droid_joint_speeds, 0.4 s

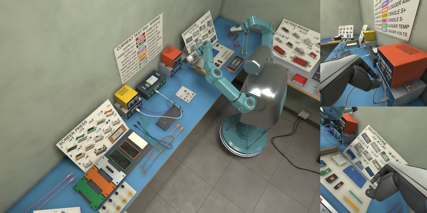R joints 151 72 -80 123 -83 100 -125, 469 -309 221, 0 4 -100, 100 -7 0, 11, tips 15 28 124, 15 65 125, 6 44 75. L joints 131 -4 -99 58 -117 104 -30, 728 46 148, 59 -7 -80, -11 -99 0, 0, tips 13 -34 125, 16 -55 126, 7 -45 63. Torso joints 86. Base. Camera 243 1246 1474, 27 -46 -85, -86 -51 -1

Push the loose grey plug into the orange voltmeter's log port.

[0.00, 0.00, 0.00, 0.00, 0.00, 0.00, 0.00, 0.88, 0.000, 0.000, 0.000, 0.000, 0.000, 0.000, 0.000, 0.000, 0.000, -0.01, -0.06, -0.01, -0.14, -0.01, -0.05, -0.07, 1.00, 0.000, 0.000, 0.000, 0.000, 0.000, 0.000, 0.000, 0.000, 0.000, 0.000, 0.000, 0.000, 0.000]
